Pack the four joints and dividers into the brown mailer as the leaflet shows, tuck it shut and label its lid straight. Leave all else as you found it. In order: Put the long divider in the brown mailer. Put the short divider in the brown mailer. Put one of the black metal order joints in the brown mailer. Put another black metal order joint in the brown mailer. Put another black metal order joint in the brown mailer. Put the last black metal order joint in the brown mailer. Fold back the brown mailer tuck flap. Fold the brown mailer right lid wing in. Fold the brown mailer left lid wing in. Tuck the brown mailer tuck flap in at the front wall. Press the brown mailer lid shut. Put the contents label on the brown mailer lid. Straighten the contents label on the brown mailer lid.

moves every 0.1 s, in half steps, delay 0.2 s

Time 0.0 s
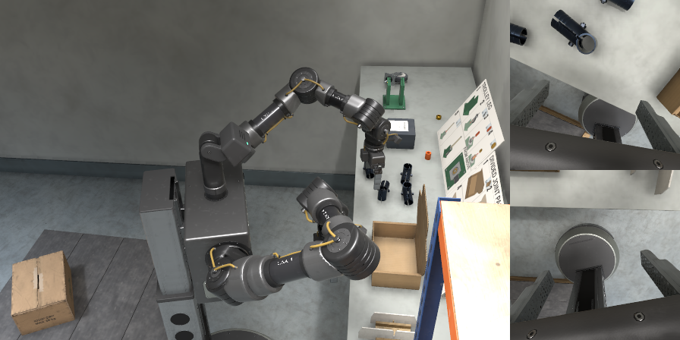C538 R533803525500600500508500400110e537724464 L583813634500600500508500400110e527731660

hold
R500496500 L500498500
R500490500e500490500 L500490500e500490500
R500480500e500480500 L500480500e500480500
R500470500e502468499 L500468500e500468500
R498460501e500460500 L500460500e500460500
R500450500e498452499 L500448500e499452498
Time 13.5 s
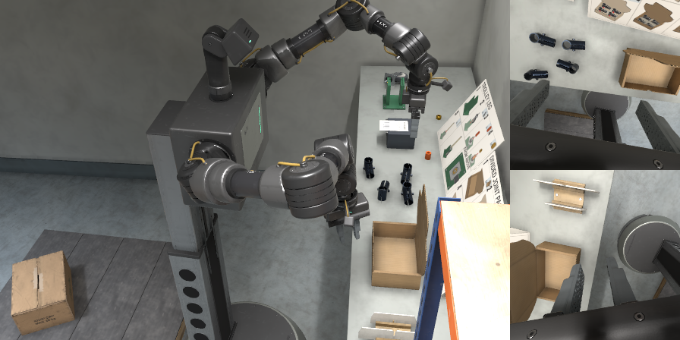C538 R548773513515599499401514499030e516682462 L610751620500600500475500403110e566669663

R546572456515584488500
R546572456517584487500e496576470
R546572454517582487500e495578472
R547572454517582487500
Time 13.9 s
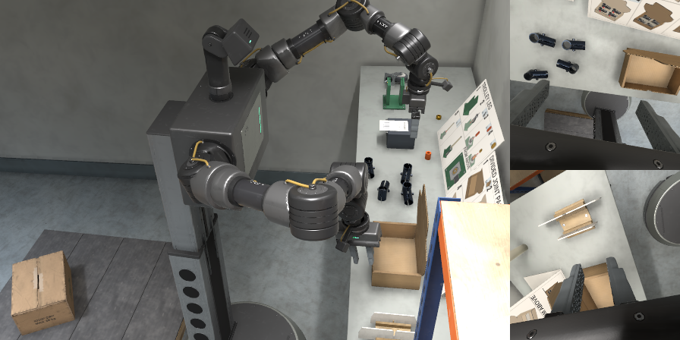C538 R556785505520598498413519546030e516694458 L610751620500600500475500403110e566669663

R548572456519582486500
R548572456519582486500
R547572458521582486500
R547570458523580485500
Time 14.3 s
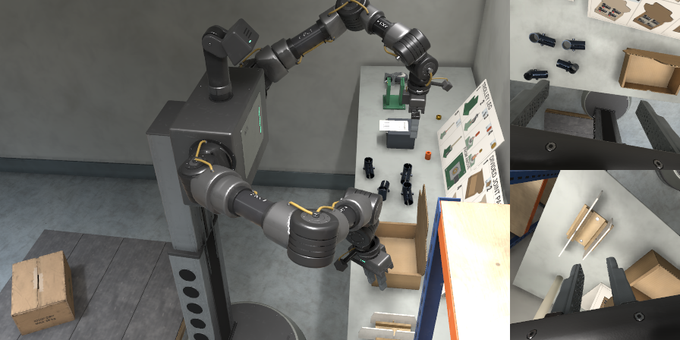C538 R565799497526597497451516585030e515708454 L610751619500600500475500403110e566669663

R543566459523576485500
R536554463520562488500
R526538474514546490500
R515520488507526494500
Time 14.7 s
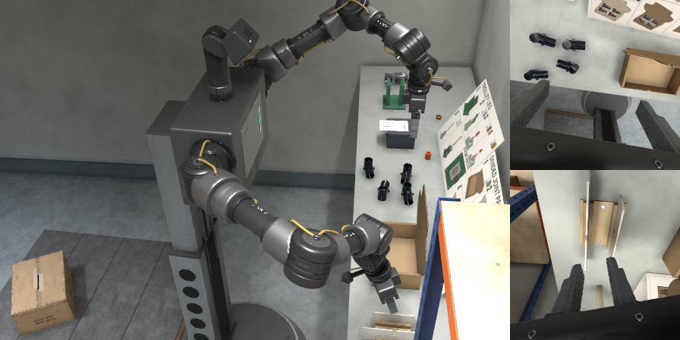C538 R574813488532595495505503600030e513720452 L610751619500600500475500403110e566669663

hold
hold
hold
hold
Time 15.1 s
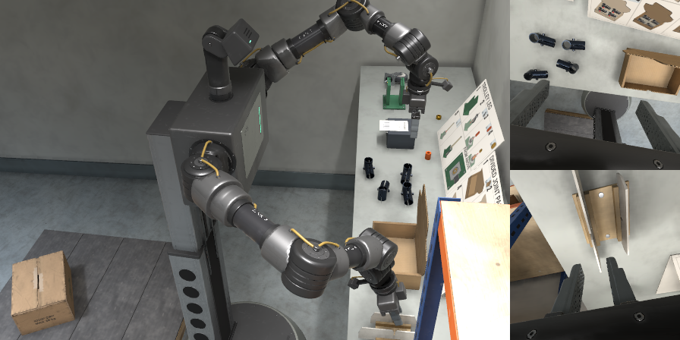C538 R576816486534594494516500599030e513722452 L610751619500600500475500403110e566669663

R500528500e503512503
R498558499e504530507
R498584499500502500500e506550513
R498588499e504554514
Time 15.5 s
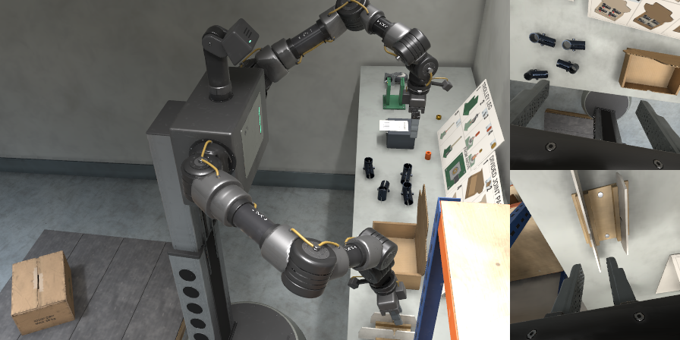C538 R576821486534594494516500599030e514725453 L610751619500600500475500403110e566669663

R499576498
R498560501
R500532500
R498514501
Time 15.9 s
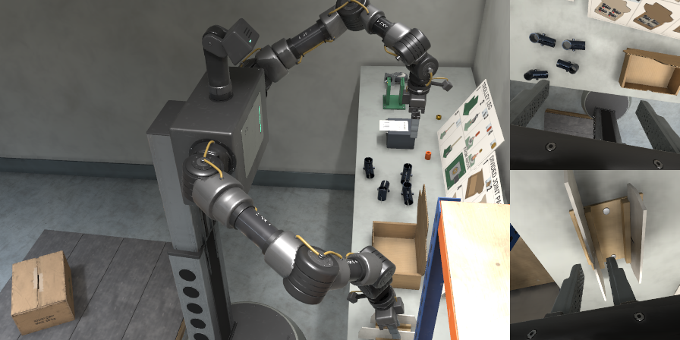C538 R576834486534594494517500599030e514734456 L610751619500600500475500403110e566669663

hold
hold
hold
R500498500500500500470
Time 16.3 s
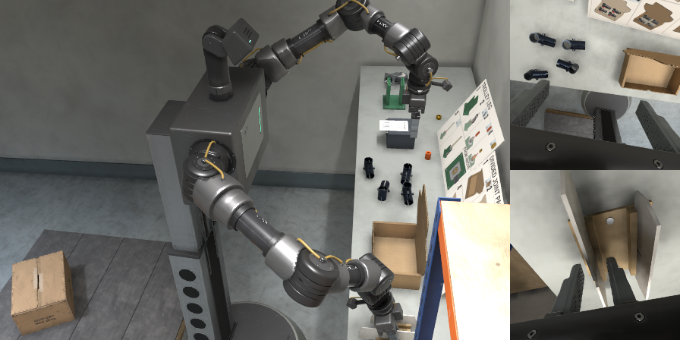C538 R576837486534594494517500599030e514735456 L610751619500600500475500403110e566669663

hold
hold
hold
R500500500
hold
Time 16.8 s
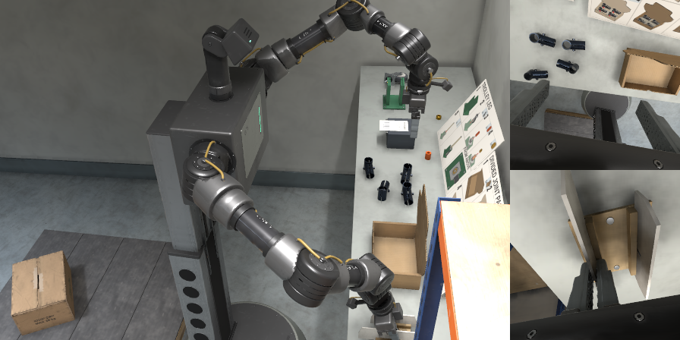C538 R576837486534594494517500599003e514735456 L610751619500600500475500403110e566669663

R500484500
R501456502
R500424515501490502500
R496404538500470506500
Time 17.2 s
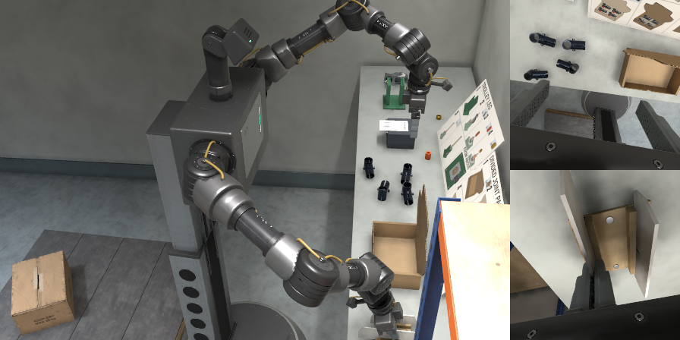C538 R576834486534594494517500599002e514733455 L610751619500600500475500403110e566669663

R495412574498450509500
R503438609496434509500
R508468635496424509500e561470558
R514486648498420509500e571482576
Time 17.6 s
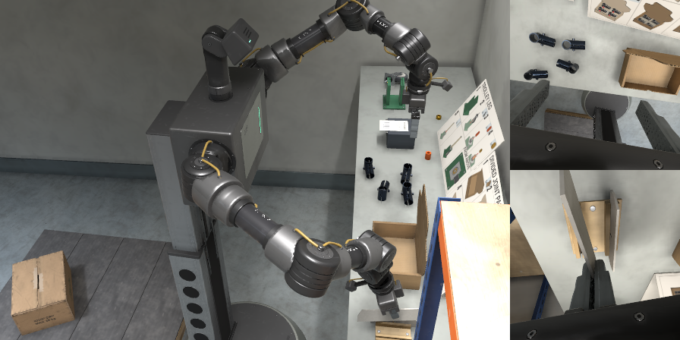C538 R575818498531595502490501599002e517723456 L609751619500600500475500403110e566669663

R516494649500420508500e568490583
R522496649504420505500e567492592
R530500645504420501500
R537504641507420496500
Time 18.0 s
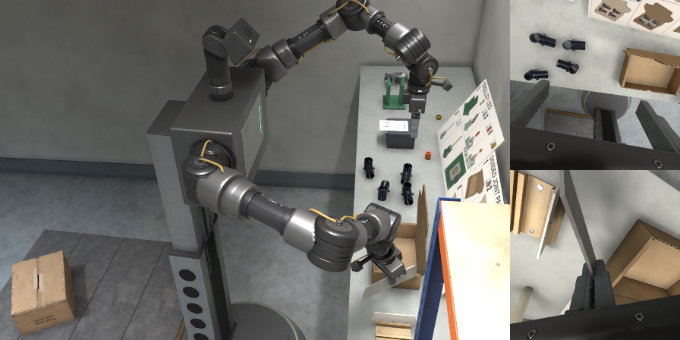C538 R578816526521597515441500581002e531720472 L610751620500600500475500403110e566668663

R544506639509422495500
R547506632509426493500
R542504615509436493500
R531502589507448494500
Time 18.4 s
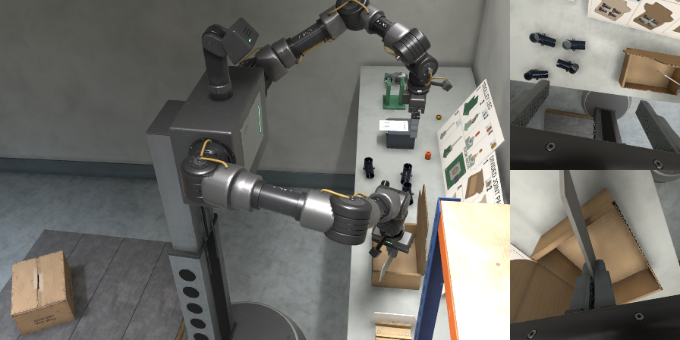C538 R586818552512595529409498542002e541722492 L610751619500600500475500403110e566668663

R519500555503468497500
R509500526501484498500
hold
hold
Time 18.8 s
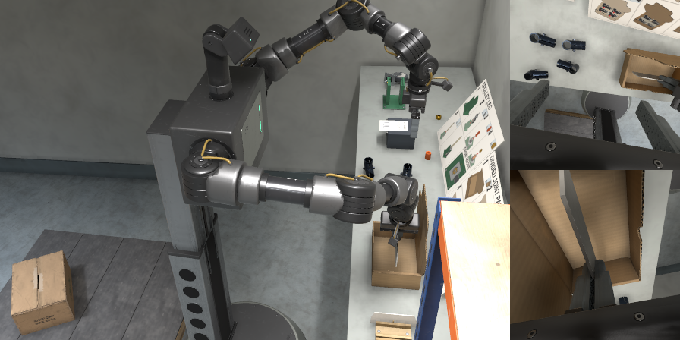C538 R591818565506594534401500517002e544723505 L610751620500600500475500403110e566668663

hold
hold
hold
R501522498
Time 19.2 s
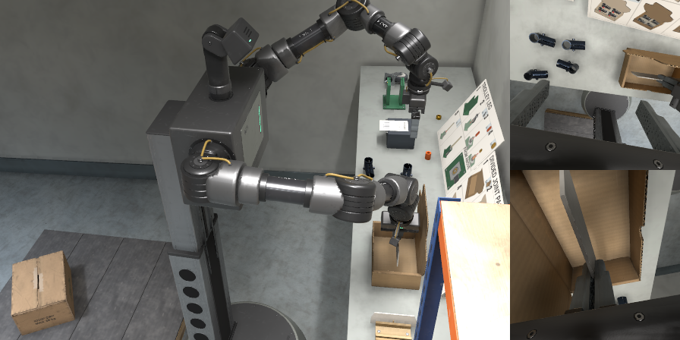C538 R591818565506594534401500517002e544723505 L610751619500600500475500403110e566668663

R503544497
R501562498
R504562499
R500560500500500500500
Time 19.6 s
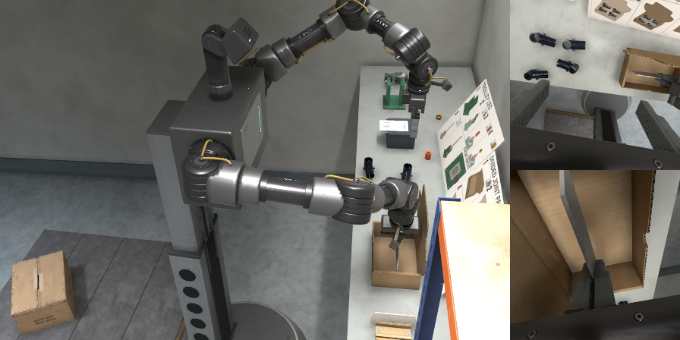C538 R591825564506594534401500517002e544727507 L610751620500600500475500403110e566668663

R500554500
R500542500
R499532498
R500518500
